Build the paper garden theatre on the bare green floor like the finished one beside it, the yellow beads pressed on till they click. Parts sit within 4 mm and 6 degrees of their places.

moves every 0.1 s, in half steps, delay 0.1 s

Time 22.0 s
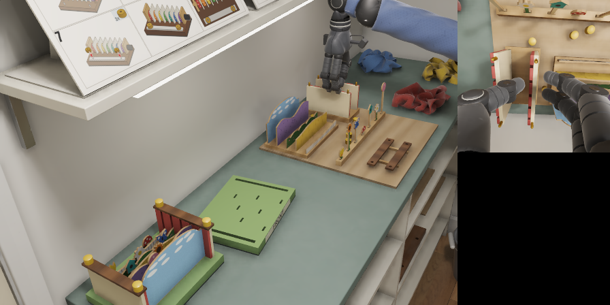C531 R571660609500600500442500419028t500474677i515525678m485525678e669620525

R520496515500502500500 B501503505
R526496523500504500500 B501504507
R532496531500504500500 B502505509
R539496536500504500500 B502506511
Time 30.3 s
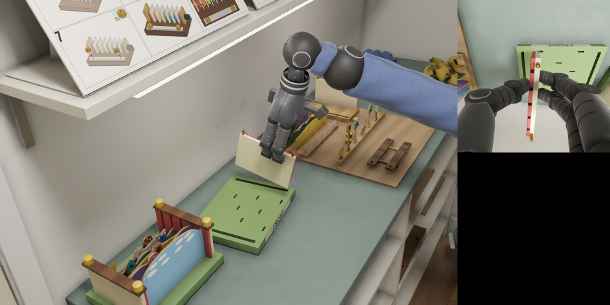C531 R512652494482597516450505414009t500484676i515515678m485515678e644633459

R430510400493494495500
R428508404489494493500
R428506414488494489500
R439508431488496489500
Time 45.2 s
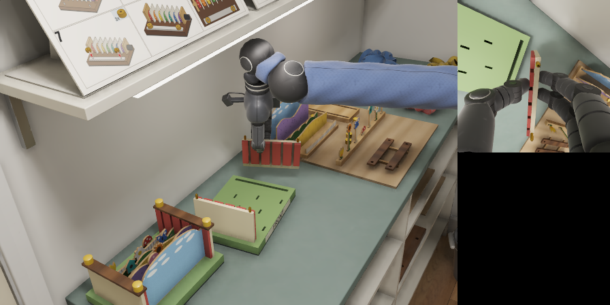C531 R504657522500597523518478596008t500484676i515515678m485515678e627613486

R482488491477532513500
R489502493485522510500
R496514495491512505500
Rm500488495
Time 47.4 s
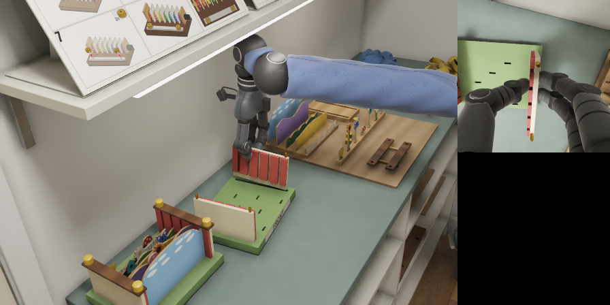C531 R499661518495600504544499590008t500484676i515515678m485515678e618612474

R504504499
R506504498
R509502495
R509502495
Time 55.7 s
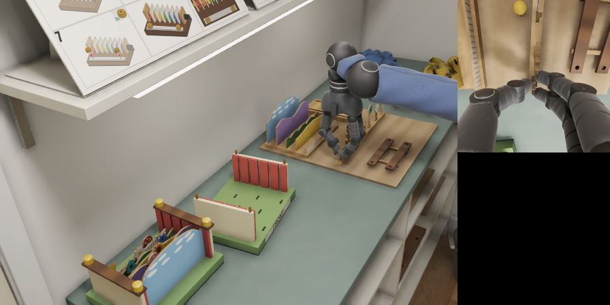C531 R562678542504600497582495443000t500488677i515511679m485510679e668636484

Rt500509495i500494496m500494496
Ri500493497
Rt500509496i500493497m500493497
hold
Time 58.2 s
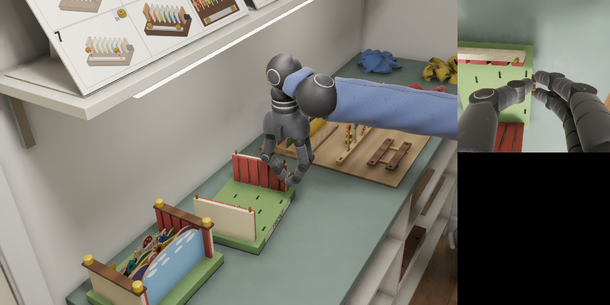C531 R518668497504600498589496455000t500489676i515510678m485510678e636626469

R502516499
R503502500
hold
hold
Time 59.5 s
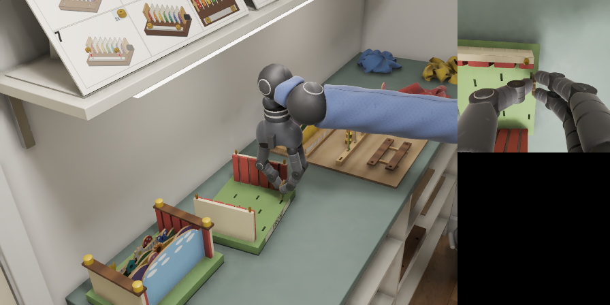C531 R517672497504600498589495455000t500489676i515510678m485510678e636627468

R497500500
R502502499502498499500
R503502500
R503502500
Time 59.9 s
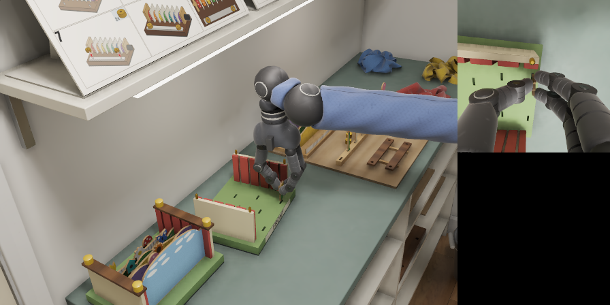C531 R516673497506600499591494459000t500489676i515510678m485510678e635626468

R502502499
R503502497
R503504497
R502504499
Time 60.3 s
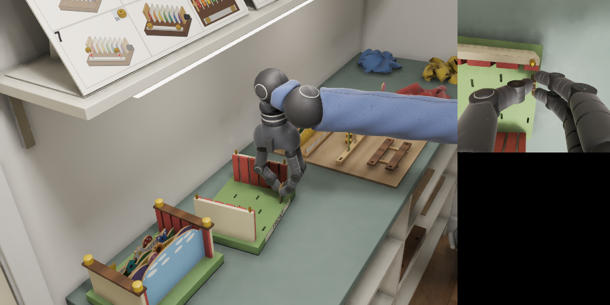C531 R517675497506600498591494459000t500489676i515510678m485510678e635626467

R502502499
hold
hold
hold
R503498500
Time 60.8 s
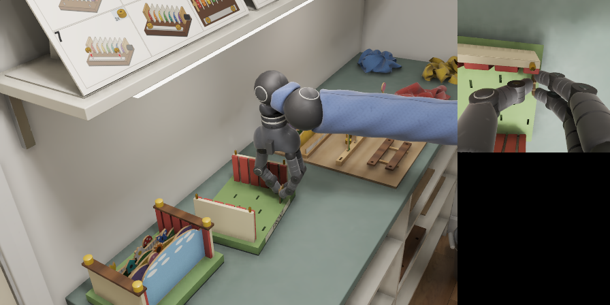C531 R516676497506600498591494459000t500489676i515510678m485510678e635626467

R502502499
R502504499
R503506497
R504506499
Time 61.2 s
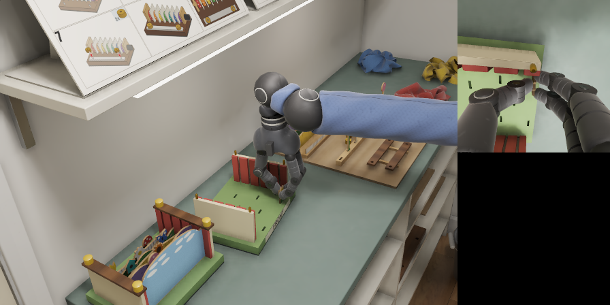C531 R516677497506600498591494459000t500489676i515510678m485510677e634626466

R504506499
R502502499t500504498i500496498m500497499
Rt500499500i500499500m500500501
Rt500498500i500502500m500502500
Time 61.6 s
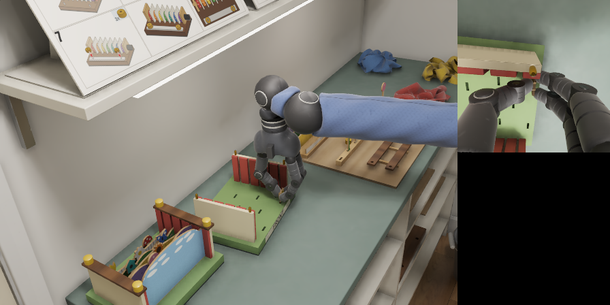C531 R516679497506600498591494459000t500488676i515510678m485510678e635626466

Rt500498500i500503500m500503500
Rt500497500i500504500m500504500
Rt500497500i500504500m500504500
Rt500497500
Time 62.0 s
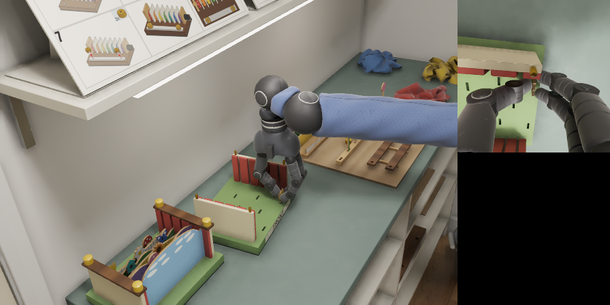C531 R516679497506600498591494459006t500485676i515514678m485513678e634626466

Rt500498500i500502500m500502500
Rt500498500m500502500
Ri500501500
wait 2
R504480499
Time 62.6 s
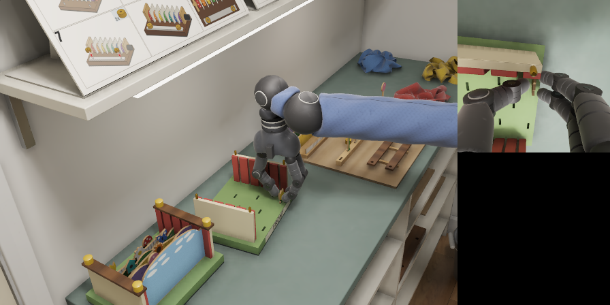C531 R516678497506600499591494459012t500482676i515516678m485517678e634626466

R504462499
R510448500500500503500
R522444498501500507500t500497500i500503500m500503500
R546442499502500512500
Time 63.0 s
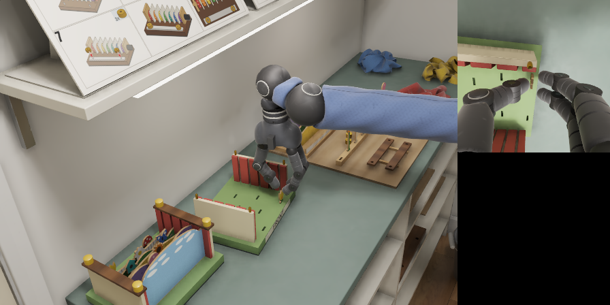C531 R517671497504600499591495459012t500482676i515516678m485517678e635626468

R566446506505500516500
R580458523505502516500
R582468544501504514500
R579478567500506510500
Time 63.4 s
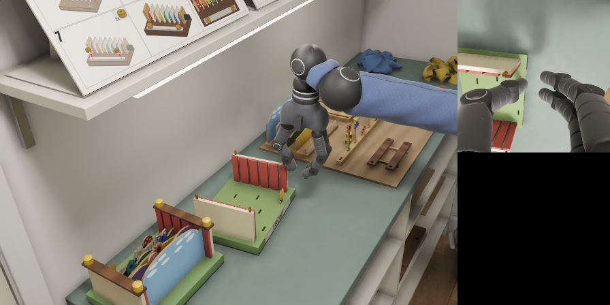C531 R533661502492600502590508458018t500479676i515519678m485519678e655634475

R579484583499506508500
R578486591501506507500
R578488594501506507500
R575490594501506507500
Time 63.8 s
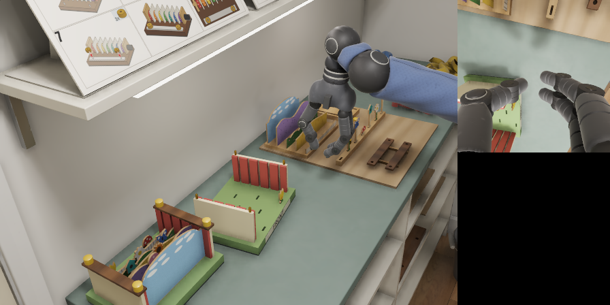C531 R548658520485599502588514454018t500479676i515519678m485519678e667638477

R576490595499506506500
R576488595499506506500
R576488595498506504500
R574492595498506504500
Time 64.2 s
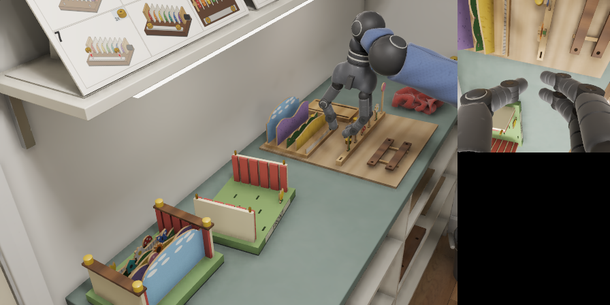C531 R562656538481598501585517451018t500479676i515519678m485519678e673640477

R573498598497506503500
R570512597497506503500
R565524591498506501500
R556536586492504496500
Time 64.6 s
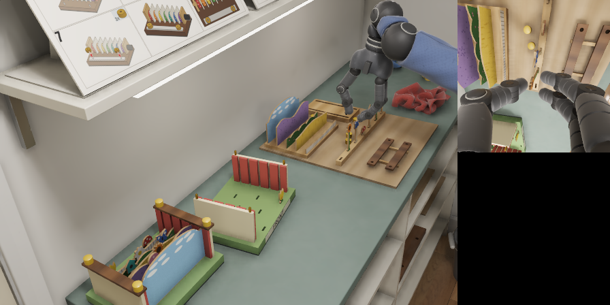C531 R576658558478597499583518447018t500479676i515519678m485519678e675640478

R543538576482504491500
R527534556479502486500e459472545
R514528537479502486500e451474529
R506524521482500487500e443480505
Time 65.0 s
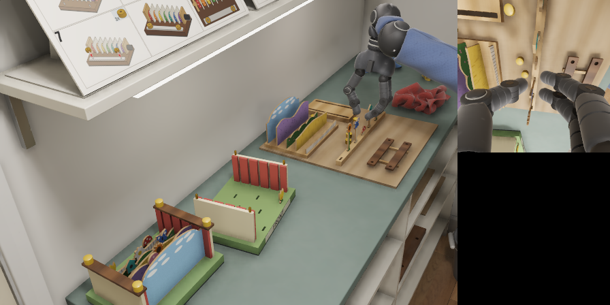C531 R584666572484598486583506444018t500479676i515519678m485519678e670637483

R503526510488500492500e455484498
R503526503493500495500e476490502
R504514499
hold
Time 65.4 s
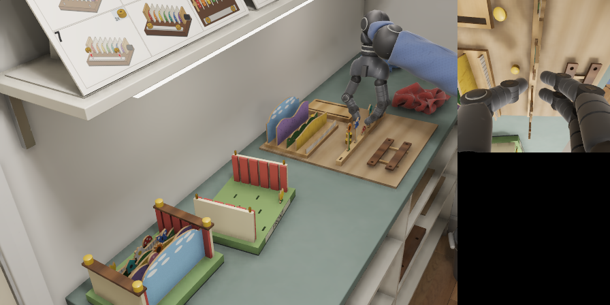C531 R585672574490597477582496444018t500479676i515519678m485519678e662634484

hold
R502496499
R502500499
R502508499
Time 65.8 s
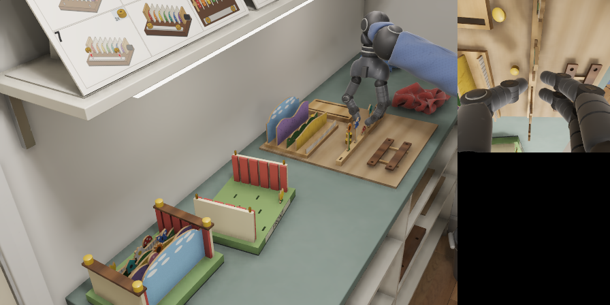C531 R585672574490597478582496443018t500479676i515519678m485519678e662634484

R503516497501502502500
R503522497
R504522499
R504520499
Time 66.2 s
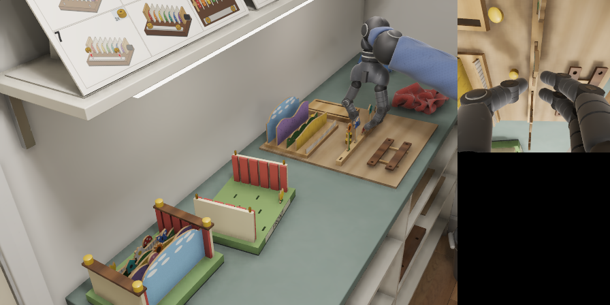C531 R585677574489597478582497443018t500479676i515519678m485519678e662635482

R503516497
R500508497
hold
hold
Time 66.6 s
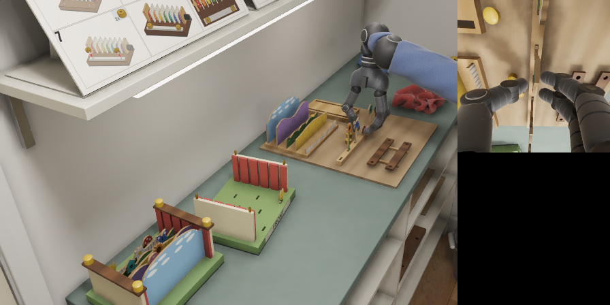C531 R585680574489597478582497443018t500479676i515519678m485519678e661635481

Rt500504500i500495500m500495500
hold
Rt500504500i500495500m500495500
Rt500504500i500495500m500495500
Rt500504500i500495500m500495500
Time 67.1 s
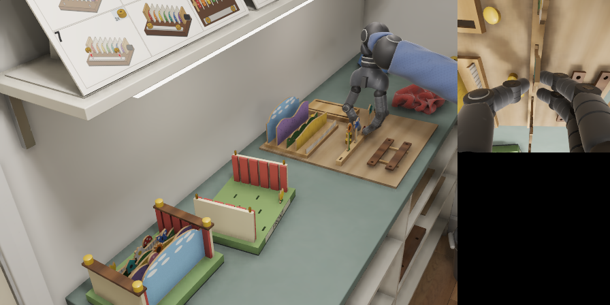C531 R585680574489597478582497443010t500483676i515515678m485515678e661635481

Rt500504500i500495500m500495500
Rt500504500i500495500m500495500
Rt500504500i500499500m500495500
Rt500502499i500497499m500498499
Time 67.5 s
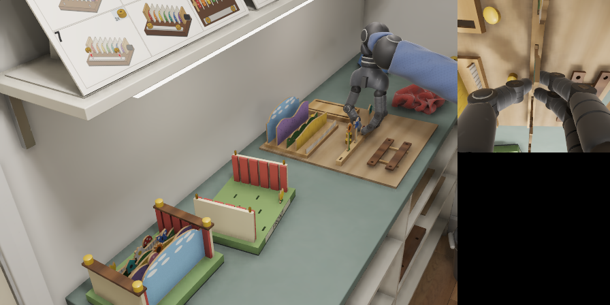C531 R585680574489597478582497443001t500487677i515511679m485510679e661635481

Rt500505497i500495497m500496497
Rt500509495i500492496m500493496
hold
Rt500508497i500492497
hold
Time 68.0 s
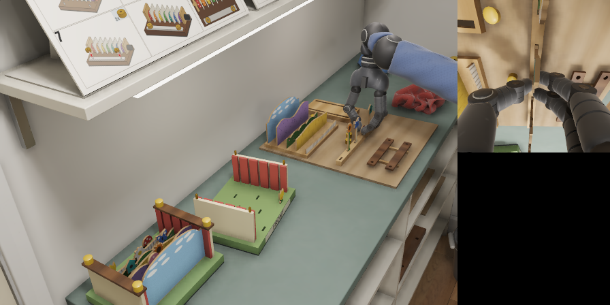C531 R585680574489597478582497443000t500488676i515510678m485510678e661635481

hold
R503482500
R504468499
R506458498503500500500
R508458491505500503500
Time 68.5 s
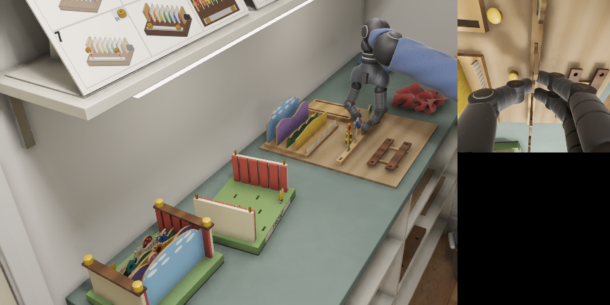C531 R585676574489597479582497443000t500488676i515510678m485510678e662635482

R519466479513502510500
R530480461520504515500
R534488440522504518500
R524486424521502517500
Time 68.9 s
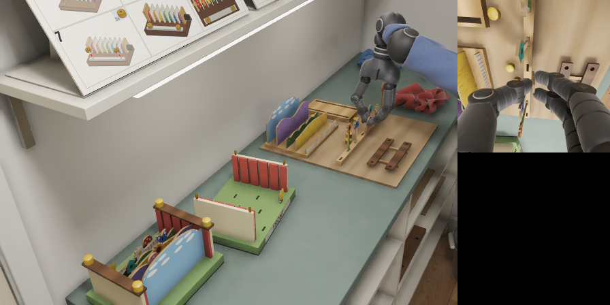C531 R589671569481598490581509442000t500488676i515510678m485510678e668639475

R501482412513500510500
R475478405503498503500e517514451
R450478402495496497500e501504479
R433482400491494495500e489498493
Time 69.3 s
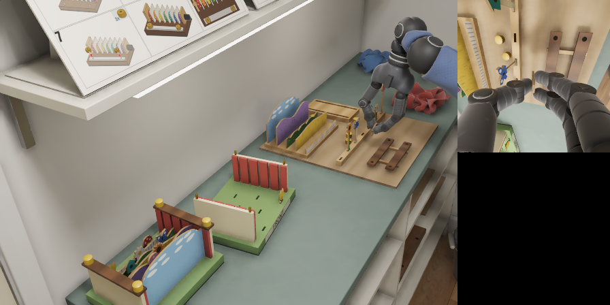C531 R587667551475597497580519443000t500488676i515510678m485510678e676646458

R422490406493494495500e479496496
R415496407496494498500e468494489
R412500409496494498500e460492489
R410498411496494498500e453488489
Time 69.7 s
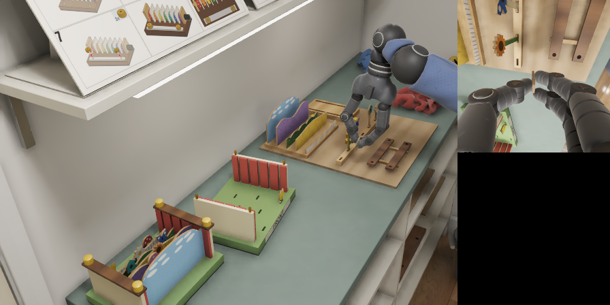C531 R568666529479598492583513446000t500488676i515510678m485510678e673645456

R409498412495494497500e444486491
R406496411493494495500e437482489
R410498413492494496500e433480484
R410496413493496498500e431478481
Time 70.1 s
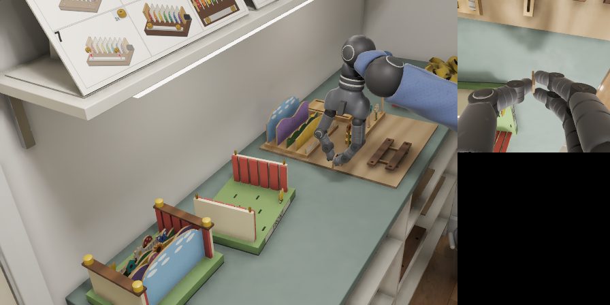C531 R551666513483598489586509449000t500488676i515510678m485510678e665643455

R408498415495496497500e428476478
R410498416495494497500
R408502417493494498500
R408504420492496496500
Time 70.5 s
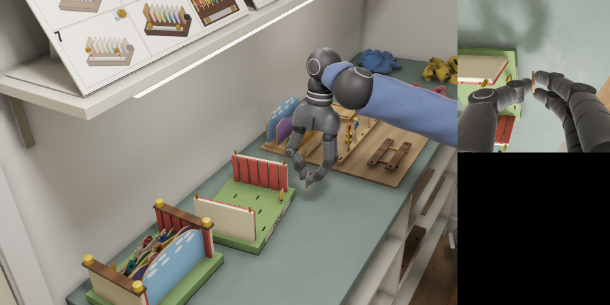C531 R531667496487598484588504452000t500488676i515510678m485510678e652639452

R405504420493496495500
R410502423495496497500
R422506432495496497500
R438510445496496498500
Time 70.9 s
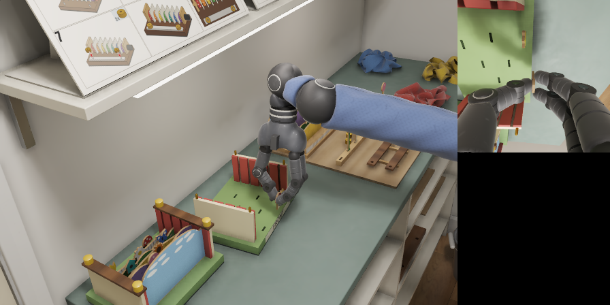C531 R512669480492597479589498454000t500488676i515510678m485510678e635631446

R461518464497498500500e453468484
R483524483e470480491
R496516495
hold
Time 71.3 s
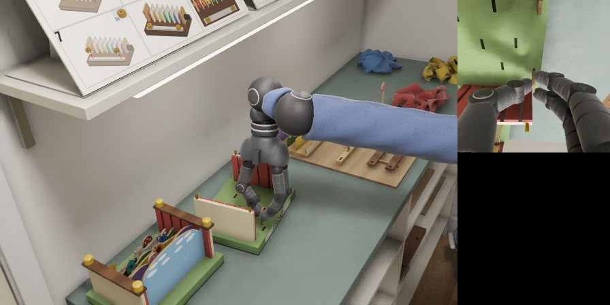C531 R504674473493597477590496456000t500488676i515510678m485510678e626625443

hold
hold
R505496496500504500500
R506498495500508500500
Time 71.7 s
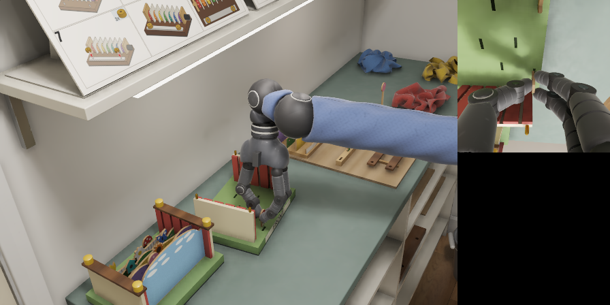C531 R504674473493597477589496455000t500488676i515510678m485510678e626625443

R505500496
R503502497500504500500
R502502499
R504502499
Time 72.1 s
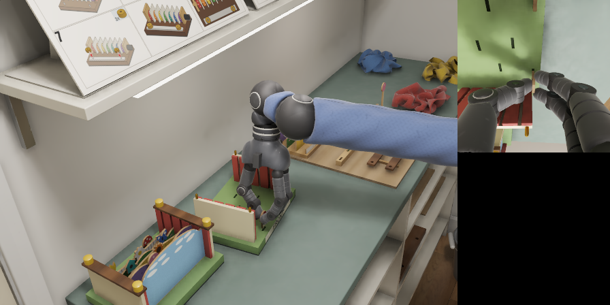C531 R504675473492597477588496452000t500488676i515510678m485510678e627625442

R503502500
R503502500
R502504499
R503504497
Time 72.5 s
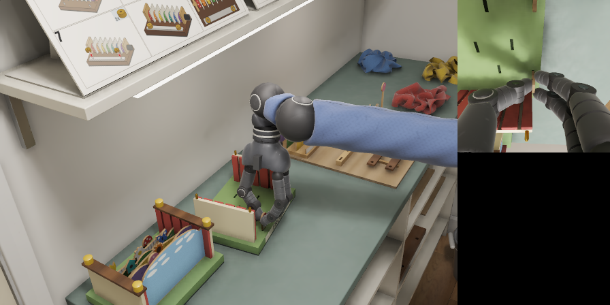C531 R504676473492597477588496452000t500488676i515510678m485510678e627625442

hold
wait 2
R502498499
R502502499
R502506499
